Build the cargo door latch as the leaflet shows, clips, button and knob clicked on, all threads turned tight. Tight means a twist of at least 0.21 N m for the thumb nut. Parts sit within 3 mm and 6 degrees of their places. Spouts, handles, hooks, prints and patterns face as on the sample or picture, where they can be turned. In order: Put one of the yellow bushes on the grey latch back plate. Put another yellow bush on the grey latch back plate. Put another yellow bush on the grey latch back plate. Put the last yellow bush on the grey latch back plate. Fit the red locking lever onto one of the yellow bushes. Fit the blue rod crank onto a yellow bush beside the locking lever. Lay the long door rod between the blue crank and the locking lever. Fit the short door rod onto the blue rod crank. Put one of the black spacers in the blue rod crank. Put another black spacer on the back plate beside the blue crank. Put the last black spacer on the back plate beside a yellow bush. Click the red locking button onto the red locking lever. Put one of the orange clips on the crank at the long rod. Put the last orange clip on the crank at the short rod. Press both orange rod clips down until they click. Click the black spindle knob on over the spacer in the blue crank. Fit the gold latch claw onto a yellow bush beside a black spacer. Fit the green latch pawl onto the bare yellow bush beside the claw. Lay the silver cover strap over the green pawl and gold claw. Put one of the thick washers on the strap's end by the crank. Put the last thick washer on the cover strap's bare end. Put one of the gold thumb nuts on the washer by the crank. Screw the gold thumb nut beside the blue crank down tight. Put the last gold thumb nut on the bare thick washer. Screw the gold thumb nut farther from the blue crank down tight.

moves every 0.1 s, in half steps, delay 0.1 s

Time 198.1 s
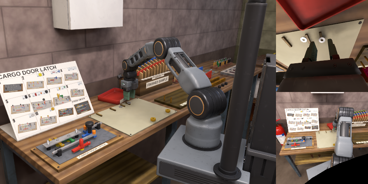C520 R492633595499600500564500577034e535547531

hold
hold
R500512500500502500500
R500524498
R500530500
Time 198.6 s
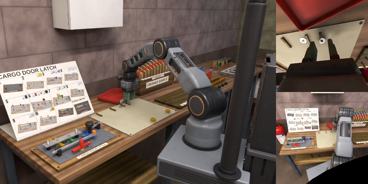C520 R492635595499600501564500577034e535548531

R498528500
R500522500
R500512500
R500504500
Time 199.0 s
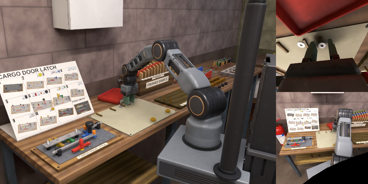C520 R492640595499600501564500577034e534550532

R500502500
R500500500500500500466
hold
R500500500
hold
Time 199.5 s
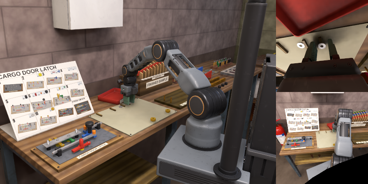C520 R492640595499600501564500577028e534551532

hold
hold
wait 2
R500490500
R500478498
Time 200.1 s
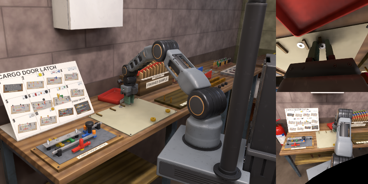C520 R492640595499600501564500577021e534550532

R499454496
R495436491
R489432480
R486440472
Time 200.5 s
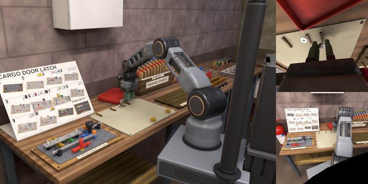C520 R491629593499600501564500577021e536544528

R481450461
R477458452
R469470437
R464480426
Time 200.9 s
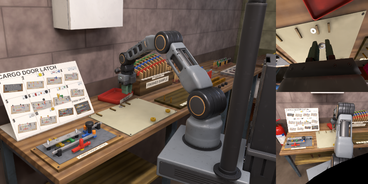C520 R487619584499600501564500577021e536537521

R458488413
R452494402
R450500398
R450500398
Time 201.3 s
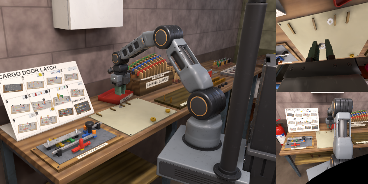C520 R478618566499600501564500577021e533531511

R449500395
R449500395
R449500395
R449500395
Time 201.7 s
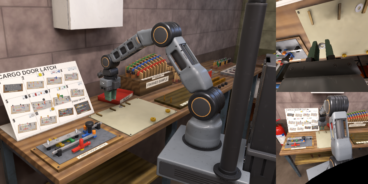C520 R467618544499600501564500577021e530529502

R449500394
R449500395
R449500395
R449500395
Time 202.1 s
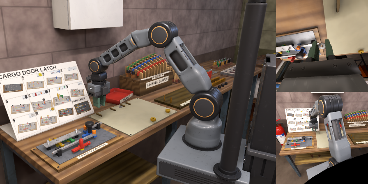C520 R456618522499600501564500577021e526529493

R449502395
R450504398
R455514409
R463520424
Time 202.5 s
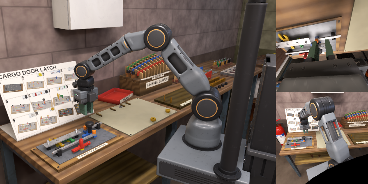C520 R445618500499600501564500577021e520532485

R472530441
R480536459
R489536478
R497530493
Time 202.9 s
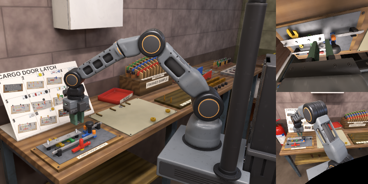C520 R440625489499600500564500577021e515536482

R500516500
R500506500
hold
hold
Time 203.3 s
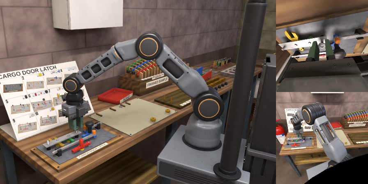C520 R439628489499600500564501577021e514537482

R500504500
R500508500
R500512500
R500514500
R500516500
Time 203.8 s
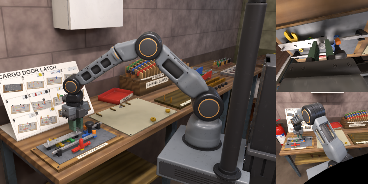C520 R439630489499600500564501577021e513538482

R500518500
R500514502
R500510500
R500504500
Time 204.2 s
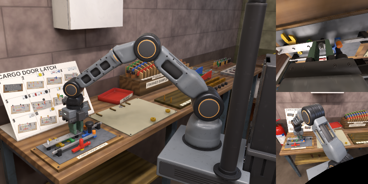C520 R439633489499600500564501577021e512539482

hold
hold
R500500500500500500510
R500500500500500500506
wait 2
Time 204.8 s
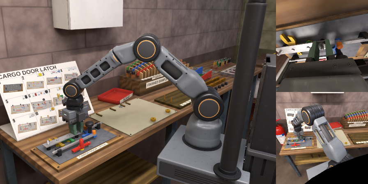C520 R439633489499600500564501577022e512539482

hold
hold
R500496500
R500486502
R500470502
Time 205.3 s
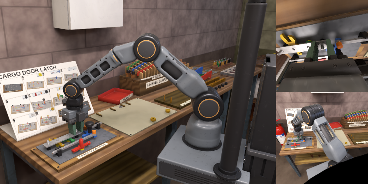C520 R439632489499600500564501577027e512539482

R500452500
R503448507500502500500
R507452519500506500500
R516466541500512500507
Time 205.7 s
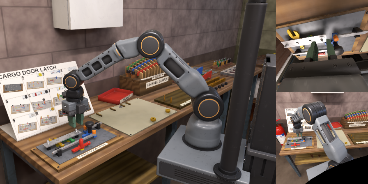C520 R440622490499600500566501575027e516535482

R525474564500520500500
R535482582500530500500
R540490597500540500500
R546494604500548498500
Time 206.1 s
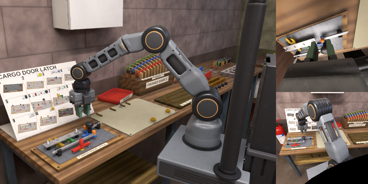C520 R447618507498600500580501560033e521531488

R545498608500552498500
R545500610500556500500
R545500608500558500500
R545500606502560500500
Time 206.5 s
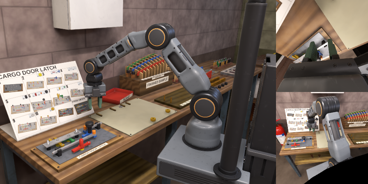C520 R457618529499600500597501525034e526530497

R545500606502560500500
R545500608500560500500
R543500607500558500500
R543502605500556500500
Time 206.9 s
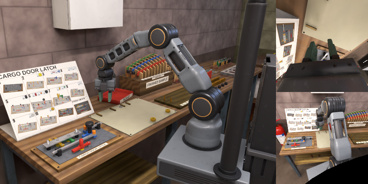C520 R466618552499600500598501481034e529532507

R542502599500550498500
R539506593500544498500
R533512582502536500500
R530522569502530500500
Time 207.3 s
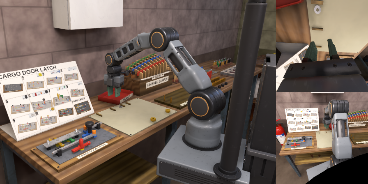C520 R474619571500600501587501451034e530537516

R526530558500524500500
R518540543500520500500
R512548530502516500500
R508546517502512500500
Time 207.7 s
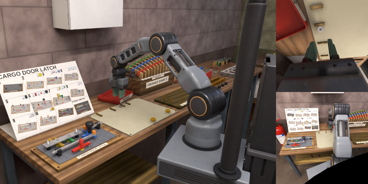C520 R479627581500600501578501438034e530543523

R503538508
R500524502
hold
R500502500
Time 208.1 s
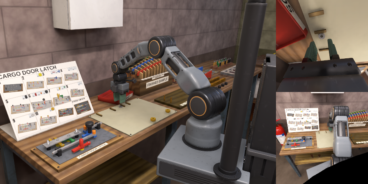C520 R479633582500600501577501436034e529545524

hold
R500500500
R500506500
R500516500
R500530500
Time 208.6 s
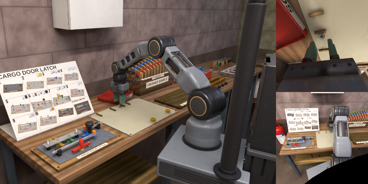C520 R479634582499600501577501436034e529546525

R500540500
R500538500
R500522500
R500510500
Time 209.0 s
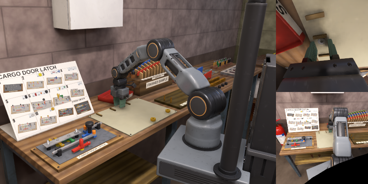C520 R479641582500600501577501436034e528549526

hold
hold
R500500500500500500466
hold
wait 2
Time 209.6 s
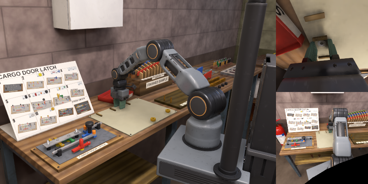C520 R479642582500600501577501436034e528549526

hold
hold
hold
hold
